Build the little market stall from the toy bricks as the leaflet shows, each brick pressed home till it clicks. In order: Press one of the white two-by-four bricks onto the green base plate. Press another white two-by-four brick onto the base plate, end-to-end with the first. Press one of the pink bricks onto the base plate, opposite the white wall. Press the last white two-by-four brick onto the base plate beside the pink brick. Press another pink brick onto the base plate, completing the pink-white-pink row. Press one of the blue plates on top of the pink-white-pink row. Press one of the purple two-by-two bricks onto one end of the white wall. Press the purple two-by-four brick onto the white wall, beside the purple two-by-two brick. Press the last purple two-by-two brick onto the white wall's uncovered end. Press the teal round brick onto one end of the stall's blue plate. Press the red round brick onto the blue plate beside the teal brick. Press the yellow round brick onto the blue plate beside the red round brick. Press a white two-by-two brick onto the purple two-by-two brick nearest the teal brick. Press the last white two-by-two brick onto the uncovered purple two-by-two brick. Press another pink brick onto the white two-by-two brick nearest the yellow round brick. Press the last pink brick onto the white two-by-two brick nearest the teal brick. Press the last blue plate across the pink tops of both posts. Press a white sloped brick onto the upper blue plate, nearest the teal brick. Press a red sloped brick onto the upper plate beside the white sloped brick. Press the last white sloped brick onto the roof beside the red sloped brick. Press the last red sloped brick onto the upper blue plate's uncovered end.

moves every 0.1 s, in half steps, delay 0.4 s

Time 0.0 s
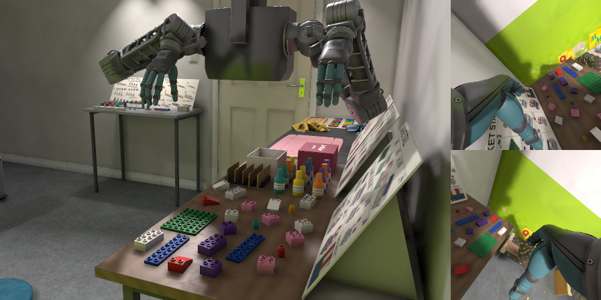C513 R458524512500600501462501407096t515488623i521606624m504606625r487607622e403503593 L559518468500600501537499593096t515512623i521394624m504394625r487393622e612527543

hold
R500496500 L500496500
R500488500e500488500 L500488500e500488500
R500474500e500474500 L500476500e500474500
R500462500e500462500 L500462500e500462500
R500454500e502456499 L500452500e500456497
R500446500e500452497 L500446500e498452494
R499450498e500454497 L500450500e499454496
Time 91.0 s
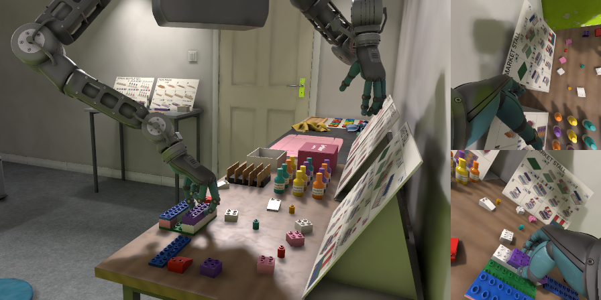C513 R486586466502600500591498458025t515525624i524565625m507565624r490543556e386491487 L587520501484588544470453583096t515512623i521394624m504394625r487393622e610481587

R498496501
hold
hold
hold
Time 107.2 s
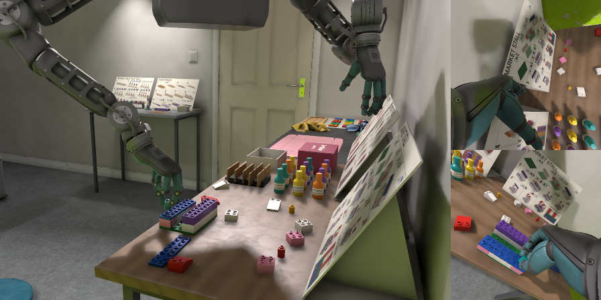C513 R465581465500600500591500458007t515538624i524560625m506559624r490544555e373476486 L587520501484588544470453583096t515512623i521394624m504394625r487393622e610481587

R497506502506500498500
R495510504511500494500
R494512502
R497510502503500498500
hold
R500504500
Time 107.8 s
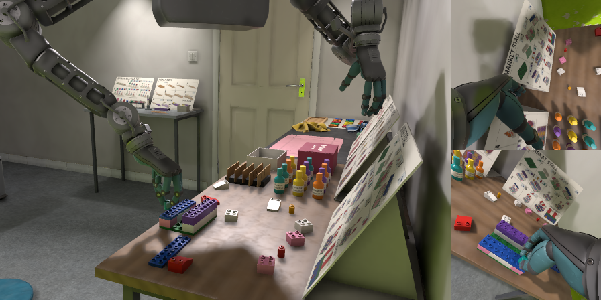C513 R465581465500600500591500458007t515538624i524560625m506559624r490544555e373476485 L587520501484588544470453583096t515512623i521394624m504394625r487393622e610481587

hold
hold
hold
Rt500513495i499492497m500495498
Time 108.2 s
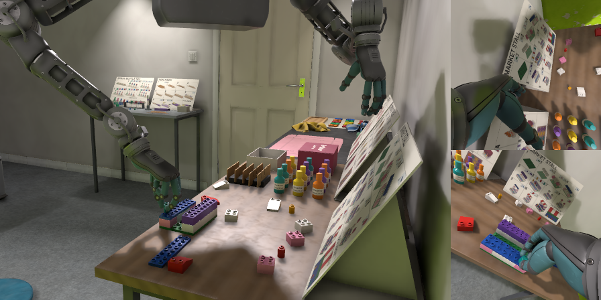C513 R464583466503600505591500458007t515538624i524560625m506559624r490544555e373476485 L587520501484588544470453583096t515512623i521394624m504394625r487393622e610481587

hold
R501502502
hold
R500504503
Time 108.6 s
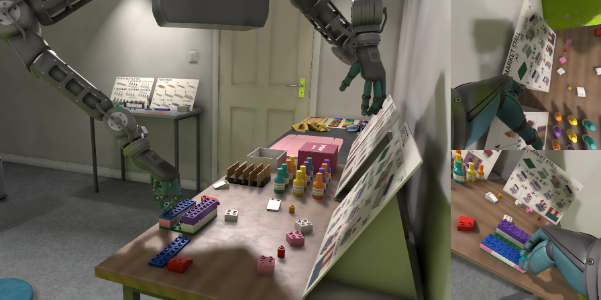C513 R464583466503600505591500458007t515538624i524560625m506559624r490544555e373476485 L587520501484588544470453583096t515512623i521394624m504394625r487393622e610481587

R498504501
R498508501
R498510501
hold
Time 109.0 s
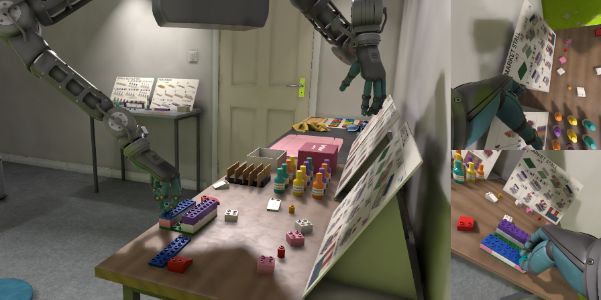C513 R464583466502600505591500458007t515538624i524560625m506559624r490544555e373476485 L587520501484588544470453583096t515512623i521394624m504394625r487393622e610481587

hold
hold
R500502500
Rt502513496m500495499
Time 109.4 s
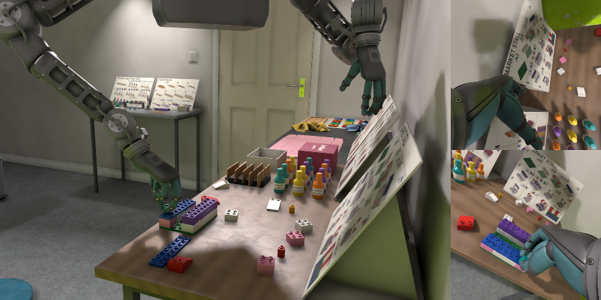C513 R464584466503600505591500458007t514538624i524560625m506559624r490544555e374477485 L587520501484588544470453583096t515512623i521394624m504394625r487393622e610481587

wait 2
R500500500t501507498i499496499m500498499
R500498500t500500499i500499500m500500499
R500494500t500498500i500502500m500502500
R502488499t500496500i500504500m500504500
R506470495t500488500i500511500m500511500r500499503
R519458488t500486500i500511500m500512500r500497506
R549464472t500490500i500506500m501507500r500498507
R576480458498500501500r500498506
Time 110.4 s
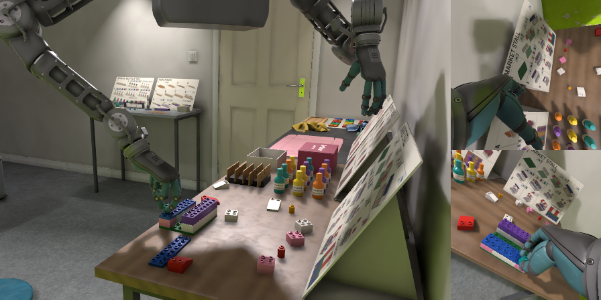C513 R464584466502600505591500458010t515536624i524561625m505560625r490544555e373477485 L587520501484588544470453583096t515512623i521394624m504394625r487393622e610481587

R599490445r500499505
R605496443498500501500
R608498440
R608498440498500501500e590538452
